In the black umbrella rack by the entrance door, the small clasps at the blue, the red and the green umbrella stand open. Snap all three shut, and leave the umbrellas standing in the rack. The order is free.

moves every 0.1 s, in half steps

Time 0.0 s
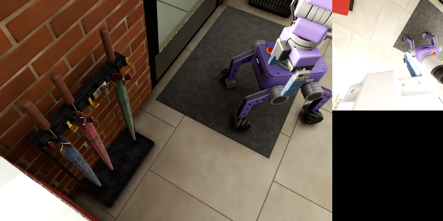C559 R576636355500600500490500599094e589519380

R499502502500500500460
R492506514497500501460
R483514532492502502460
R471524550485504506460
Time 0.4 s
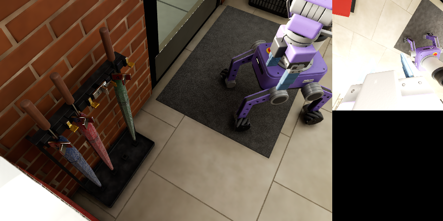C559 R574638359498600496491504599067e587519383

R461532568483504511460
R458534577482504515460
R458536582485504519460
R453536582488504523460
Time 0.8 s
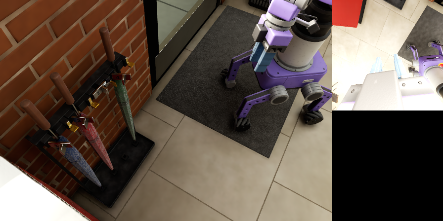C559 R565645376486598484493515599031e580523395

R452536583491502525464
R455536587494502528500
R452534583496502532500
R453534582501500532500
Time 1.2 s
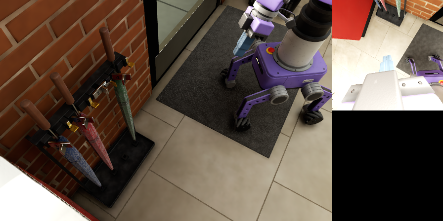C559 R556652393466592480490518598000e579533401

R454532580504498534500
R458530577506496535500
R460528574509496534500
R461528572509496534500
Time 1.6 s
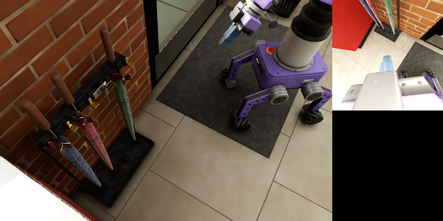C559 R547658409445582482483510598000e584549403

R464526567510496533500
R468520555509496530500
R477518542507496524500
R486512526506498515500
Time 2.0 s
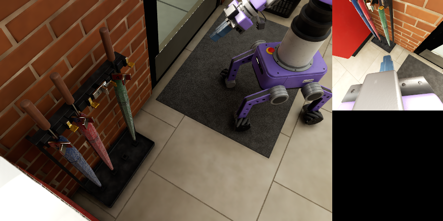C559 R541661420431571485479501598000e584562408

hold
R498506504
hold
R497504501
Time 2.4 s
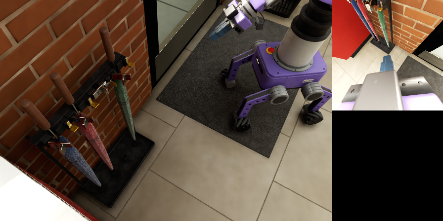C559 R541662421430570485479500598000e584564409

hold
hold
R496506503
hold
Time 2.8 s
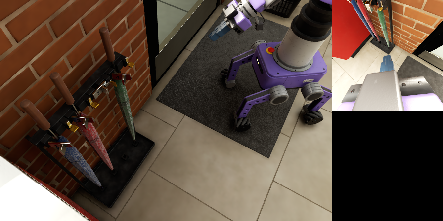C559 R541662421430570485479500598000e583564409

hold
hold
R497504501
B505502500
B513506500
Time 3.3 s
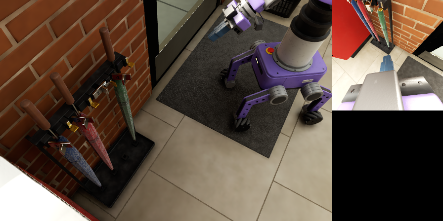C559 R539662420430570485479500598000e582564409

R496504500500500500500 B522511500
B530516499
B537519499
B543522500
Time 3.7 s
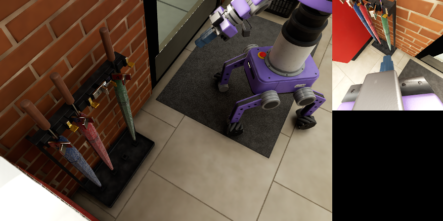C559 R526662411430570485479500598000e571564401

B550524500
B555526499
B558528499
B560531501
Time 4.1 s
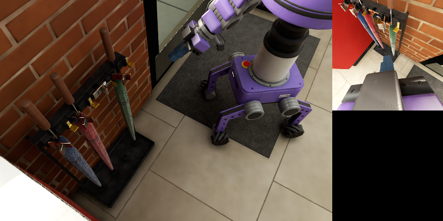C559 R503663397430570486480500598000e550564387

B562530499
B561529499
B561529499
B558528499
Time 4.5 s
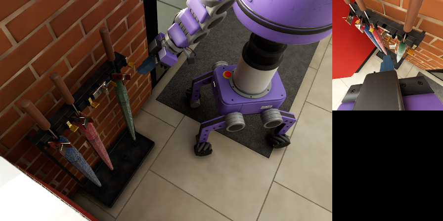C559 R477663382430570486480500598000e524564372

B555525500
B549524499
B544522499
B536520499
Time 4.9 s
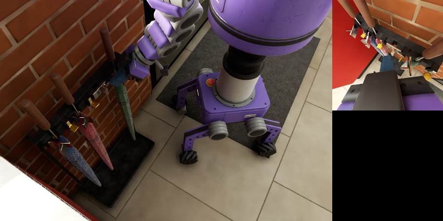C559 R457662371430570486480500598000e505564359

B528516500
B520511500
B512506499
hold
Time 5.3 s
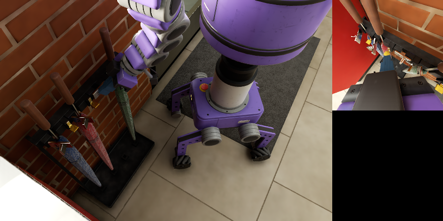C559 R451662364430570486480499598000e495564353

hold
hold
hold
hold
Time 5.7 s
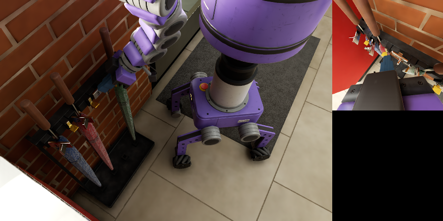C559 R450662367430570486480500598000e494564355

hold
hold
hold
hold
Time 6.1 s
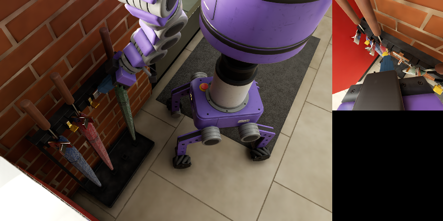C559 R451662366430570486480500598000e494564354

R501504482500498500500
R499506461499496502500
R497510439
R495512426500498500500
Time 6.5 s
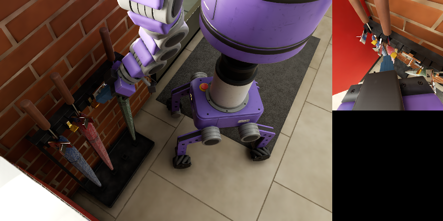C559 R450664356430570485479500598000e496564350

R493512417
R491512416
R490514417
R484512416
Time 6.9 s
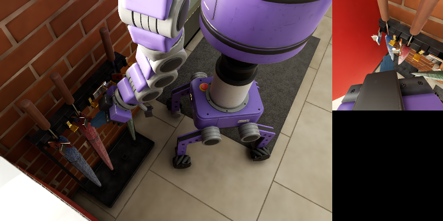C559 R447667336430569485478500598000e497564342

R482514420
R477516421
R466520429
R456522439
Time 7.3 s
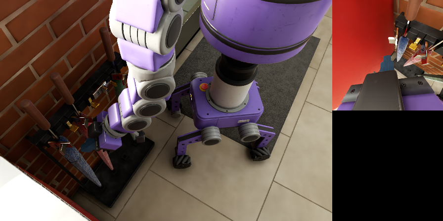C559 R441672319430570485479500598000e494567336

R437520452
R430520469
R440518488
R453508502
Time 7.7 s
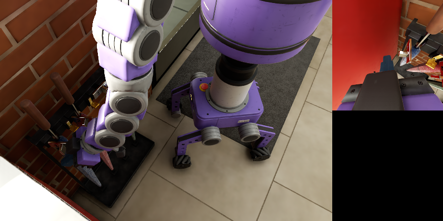C559 R427676312430570485479500598000e486573337

R470502518
R483502536
R492502548
R497502548
